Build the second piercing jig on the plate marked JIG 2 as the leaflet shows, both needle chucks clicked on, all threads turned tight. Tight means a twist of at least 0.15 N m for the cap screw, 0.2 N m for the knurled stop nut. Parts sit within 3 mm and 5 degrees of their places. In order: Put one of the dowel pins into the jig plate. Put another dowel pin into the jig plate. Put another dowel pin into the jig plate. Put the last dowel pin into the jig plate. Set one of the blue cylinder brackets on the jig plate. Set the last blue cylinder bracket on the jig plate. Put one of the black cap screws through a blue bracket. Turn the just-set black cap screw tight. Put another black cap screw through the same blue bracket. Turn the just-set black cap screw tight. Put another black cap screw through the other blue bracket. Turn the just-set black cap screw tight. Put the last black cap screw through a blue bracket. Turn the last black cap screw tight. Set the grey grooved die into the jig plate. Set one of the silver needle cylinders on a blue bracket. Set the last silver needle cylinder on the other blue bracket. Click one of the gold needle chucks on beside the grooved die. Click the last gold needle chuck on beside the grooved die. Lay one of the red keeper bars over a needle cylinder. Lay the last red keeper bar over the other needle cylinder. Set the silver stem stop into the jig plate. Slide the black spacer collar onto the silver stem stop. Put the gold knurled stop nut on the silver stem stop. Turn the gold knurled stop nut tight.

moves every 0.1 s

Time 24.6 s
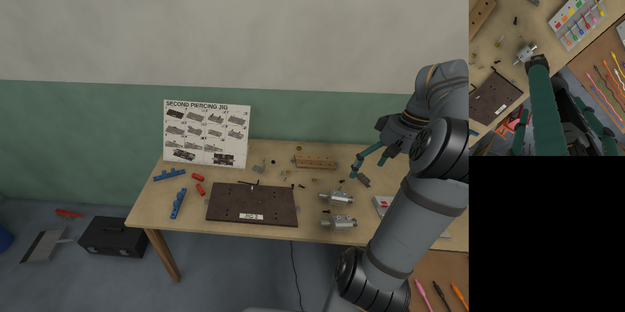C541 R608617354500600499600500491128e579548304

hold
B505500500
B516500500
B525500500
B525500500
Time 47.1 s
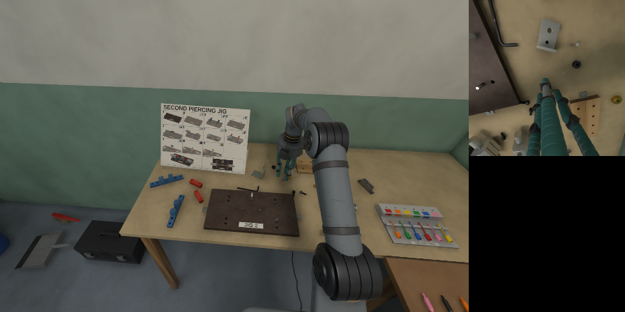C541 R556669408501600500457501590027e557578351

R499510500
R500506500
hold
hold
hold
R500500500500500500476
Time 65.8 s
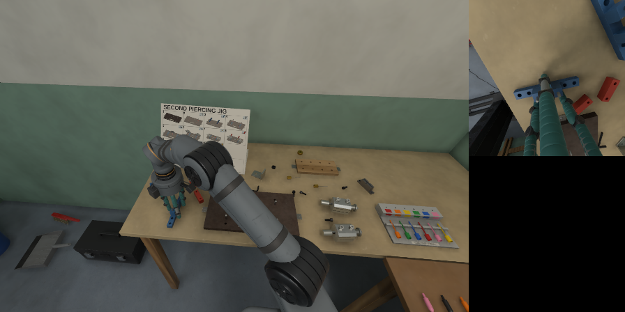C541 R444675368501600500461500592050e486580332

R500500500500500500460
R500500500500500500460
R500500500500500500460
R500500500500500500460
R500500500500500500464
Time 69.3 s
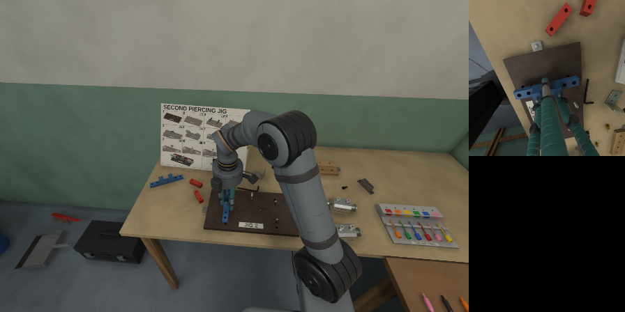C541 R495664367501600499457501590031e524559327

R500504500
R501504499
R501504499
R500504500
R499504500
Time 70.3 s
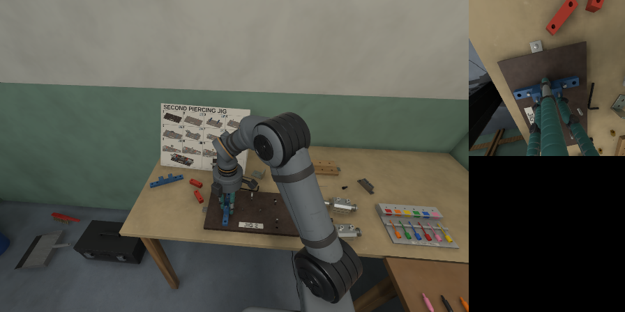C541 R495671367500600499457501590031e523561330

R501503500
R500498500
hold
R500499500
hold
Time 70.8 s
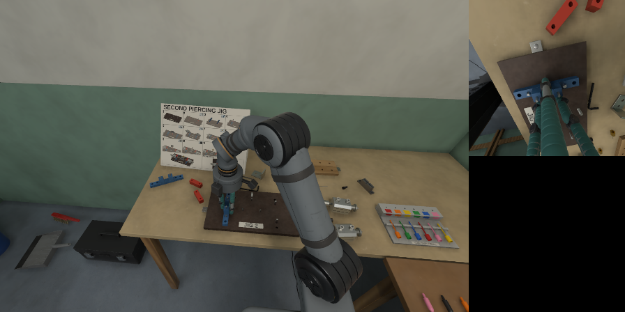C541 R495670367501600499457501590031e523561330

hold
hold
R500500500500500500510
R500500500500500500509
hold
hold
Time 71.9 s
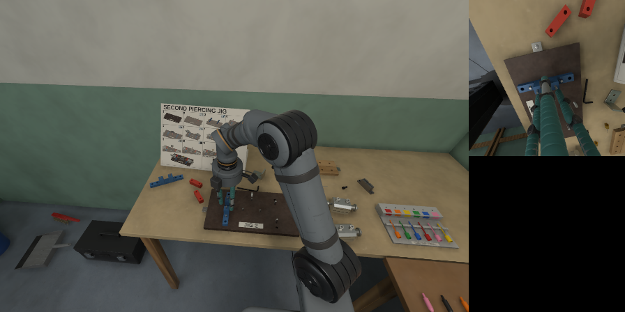C541 R495661368500600499457501590040e525558327

R474474513505489497540
R461485520508483495540
R452497526510480495540
R448503528511478495540
R447505528511478497535
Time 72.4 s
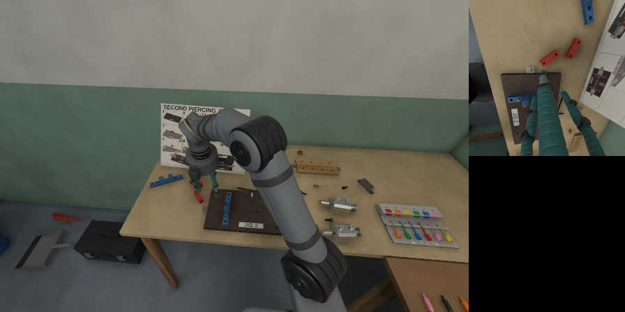C541 R474654379505599514432493573073e509562327

R446504529512478499500
R446504529513478499500
R445504529513478500500
R445504528513478501500
R447503528512479503500
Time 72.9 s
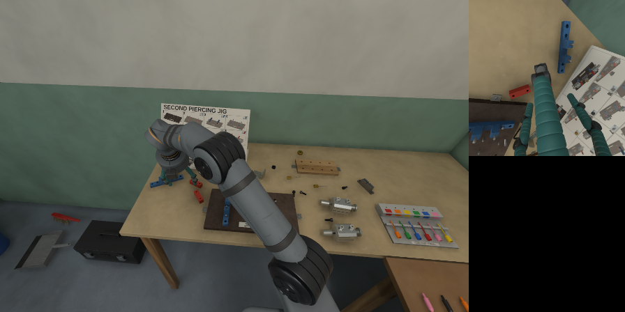C541 R445656394497593535409483537099e491574330

R451503526511481503500
R459503522510484503500
R468502516508487503500
R479501511505491503500
R488500506503495502500
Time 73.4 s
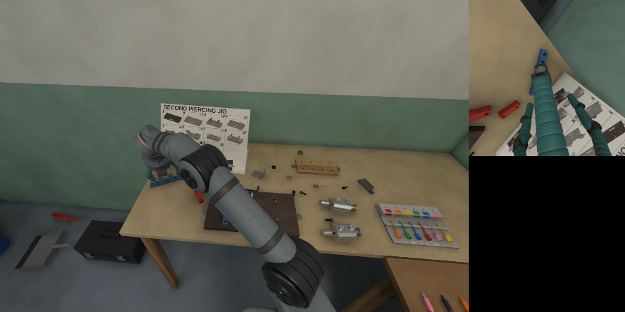C541 R426657404483587545403476508099e483584333

R494500503502498501500
R497500501
hold
hold
hold
hold
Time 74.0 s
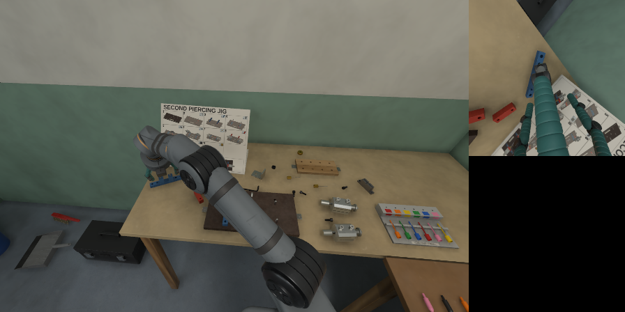C541 R424657405481586547403475506099e482584333

hold
hold
R498504504500500500490
R496509509
R496515510
R496517508
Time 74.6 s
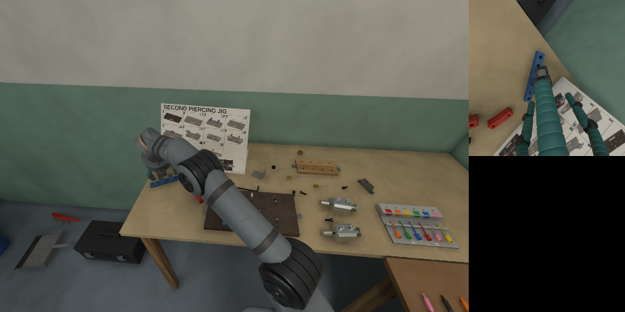C541 R423662408481587546403476506089e480589335

R498516507500500500500
R498513505
R499509503
R499505501500500500460
R500501500500500500460
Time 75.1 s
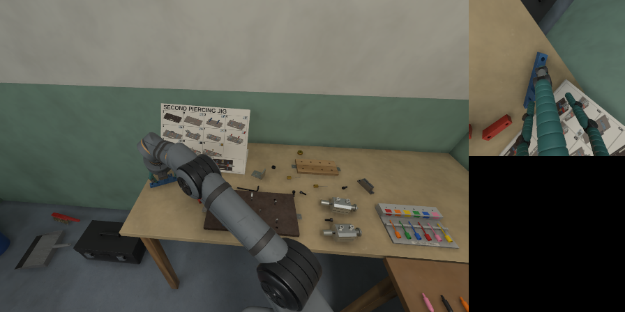C541 R422667410482587546403476506088e478594336

R500500500500501500460
R500500500500501500460
R500500500500500500460
R500500500500500500490
R500500500500500500490
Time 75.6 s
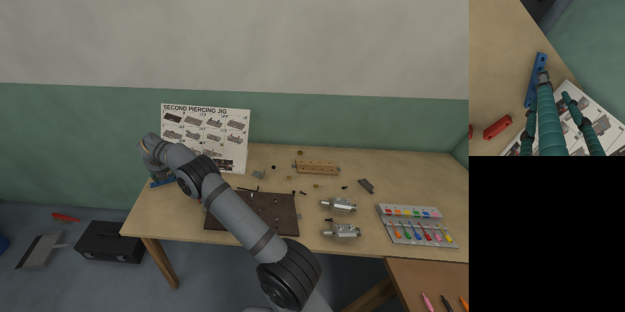C541 R422667410482587546403476507071e478594336

R500500500500500500490
hold
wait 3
R500490500
R500479500
R502466499
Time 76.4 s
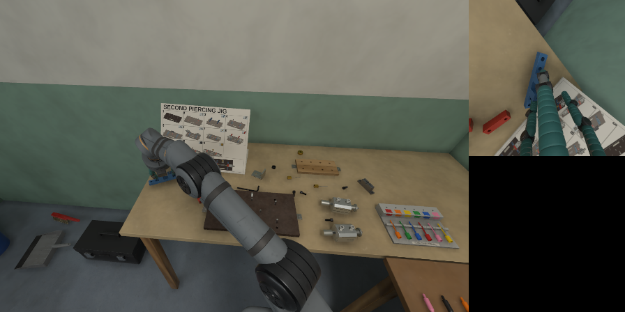C541 R422662410482587546403476507070e478593336

R509460496501501500500
R525464491501510500500
R541476485499521500500
R552487481499526500500
R557494479499528500500
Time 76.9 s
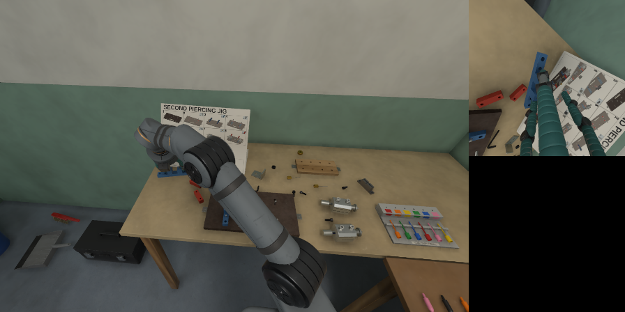C541 R441649403496586550410475536070e487575329

R560497478499529499500
R561497477498528499500
R560498477498528499500e522485493
R560498477499529499500
R560498477499529500500
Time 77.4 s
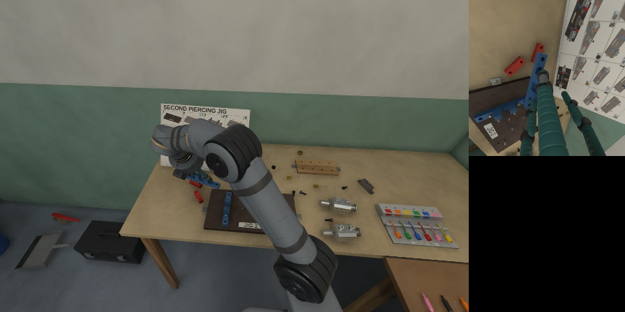C541 R473647391522587545441475576070e499564323

R559497477499529500500
R560497476499529499500
R560497476498529499500
R559497476499528500500
R559497476499529500500
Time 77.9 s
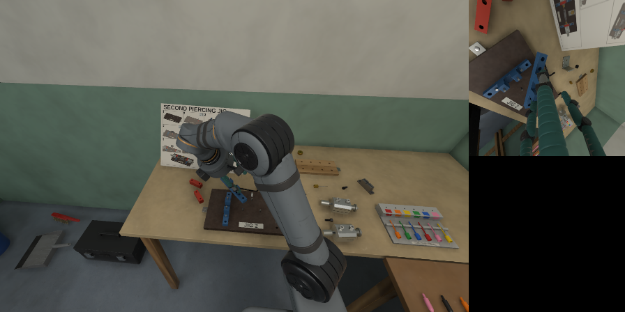C541 R505646379541587528488475596070e513557321

R559497476499529499500
R558497477499529499500
R557497477499528500500
R556499476499527500500
R549508479499525500500
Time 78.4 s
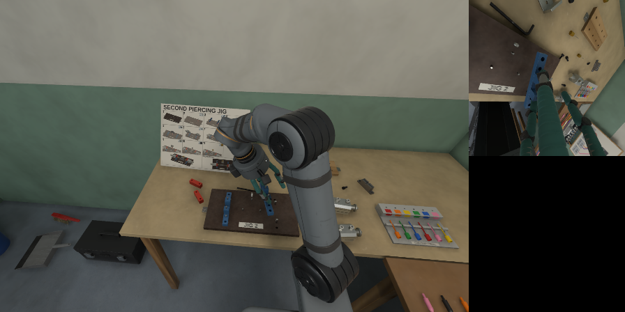C541 R536645366549587503538476589070e528553321

R538518484500520500500
R522523491500512499500
R508522496
R500515498
R499507500
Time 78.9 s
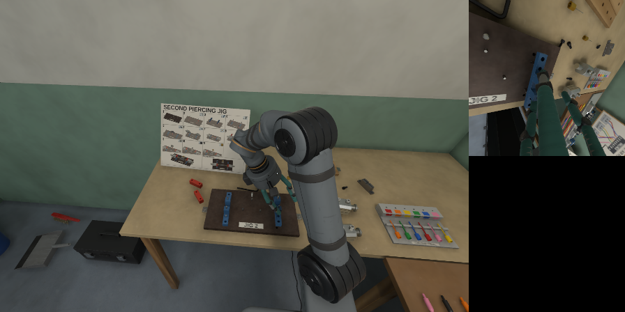C541 R545656363550587496550475583070e532556325

R500502500
R500500500
hold
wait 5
R499498500
R499499500
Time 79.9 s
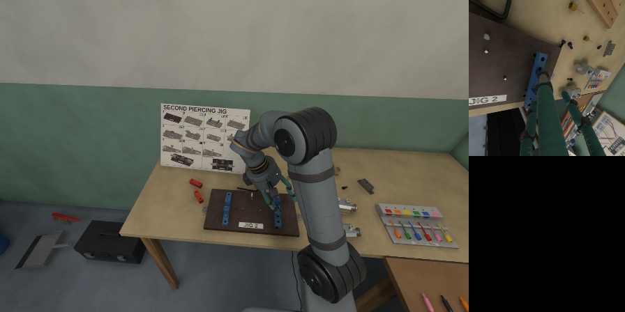C541 R545657363549587496550476583070e532556326

R499502500
R500504499
R500504499
R500504500
R500505500
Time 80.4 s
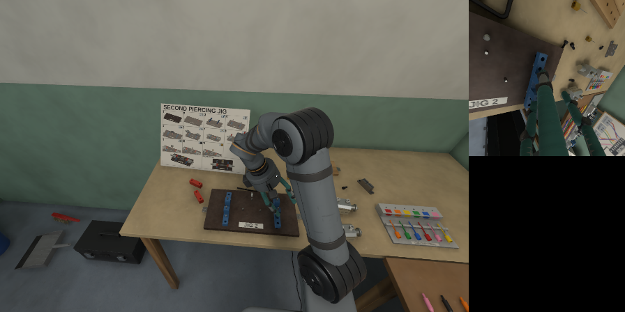C541 R545659363549587496550475583070e531557327

R500505499
R499504499
R499504500
R499504500
R500504500
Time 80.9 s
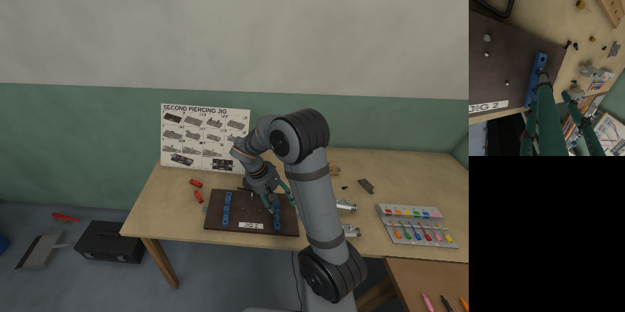C541 R545663363550587496550476583070e530558328

R500504500
R500504500
R500499500
hold
hold
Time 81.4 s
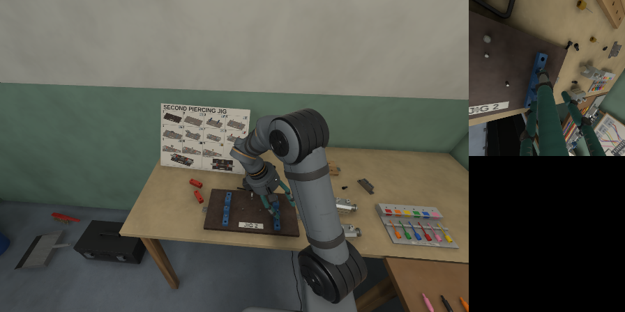C541 R545663363549587496550475583070e530558329

hold
hold
hold
R500500500499500500510
hold
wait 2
